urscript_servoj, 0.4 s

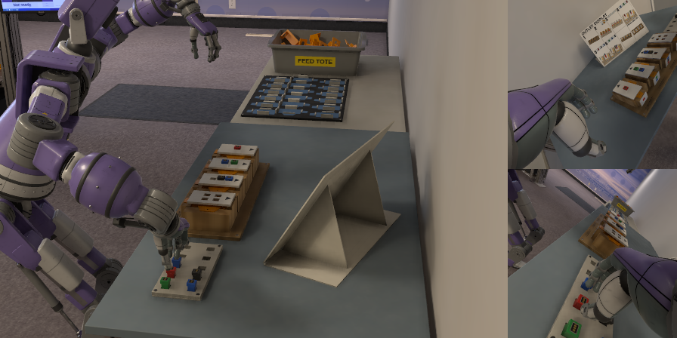R joints 108 93 -104 76 141 -75 -109, 342 -489 59, 2 10 -99, 23 97 10, 27, tips 15 25 124, 24 68 125, 6 68 125, -10 40 66. L joints 87 87 -29 108 109 -83 -16, 425 358 317, 0 0 -100, -77 64 0, 48, tips 15 -15 125, 24 -78 125, 6 -79 125, -10 -40 67. Torso joints 403. Base. Camera 441 -1828 843, 6 92 -39, 100 -7 0
servoj([1.8832, 1.6146, -1.8179, 1.3341, 2.4647, -1.3174, -1.9069]) # right
rq_move(183) # right
set_thumb([0.015, 0.025, 0.124]) # right
set_index([0.024, 0.068, 0.125]) # right
set_middle([0.006, 0.068, 0.125]) # right
set_ring([-0.010, 0.040, 0.066]) # right
servoj([1.5122, 1.5144, -0.5007, 1.8782, 1.8971, -1.4512, -0.2772]) # left
rq_move(127) # left
set_thumb([0.015, -0.015, 0.125]) # left
set_index([0.024, -0.078, 0.125]) # left
set_middle([0.006, -0.079, 0.125]) # left
set_ring([-0.010, -0.040, 0.067]) # left
set_torso([0.403])
set_base([0.000, 0.000, 0.0000])

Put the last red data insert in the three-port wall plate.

servoj([1.8301, 1.5753, -1.8559, 1.3055, 2.5161, -1.2568, -1.9716]) # right
rq_move(196) # right
set_thumb([0.015, 0.028, 0.124]) # right
set_index([0.024, 0.067, 0.125]) # right
set_middle([0.006, 0.066, 0.125]) # right
set_ring([-0.010, 0.041, 0.065]) # right
rq_move(126) # left
set_thumb([0.014, -0.015, 0.125]) # left
set_index([0.024, -0.079, 0.125]) # left
